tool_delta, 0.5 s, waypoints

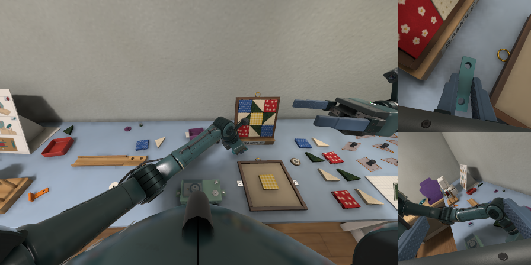R 254 180 254, -97 7 24, 25 27 93, 110. L 191 496 392, 50 85 18, 34 0 -94, 19. Base. Head 0 45. Camera 534, 0 70 71, 100 0 0

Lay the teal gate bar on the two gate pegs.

R500500500 L494497404517515510481 B500500500 E500500
